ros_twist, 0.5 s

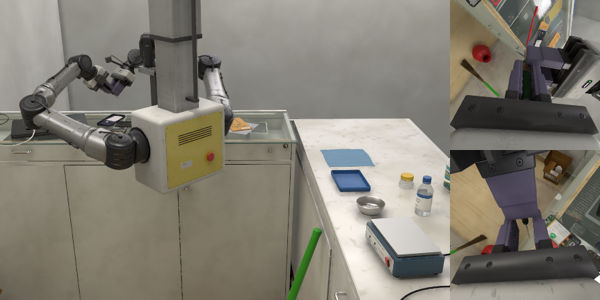R 521 -62 242, 0 71 -71, 100 0 0, 24. L 521 -32 258, 0 -68 -73, 0 -73 68, 11. Base. Camera -1476 1176 866, 67 -64 -36, -69 -72 -1

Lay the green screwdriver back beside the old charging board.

right_twist: {linear: {x: 0.000, y: 0.003, z: -0.003}, angular: {x: 0.00, y: 0.00, z: 0.00}}
right_gripper: {position: 0.017}
left_twist: {linear: {x: 0.000, y: 0.000, z: 0.000}, angular: {x: 0.00, y: 0.00, z: 0.00}}
left_gripper: {position: 0.000}
cmd_vel: {linear: {x: 0.000, y: 0.000}, angular: {z: 0.000}}
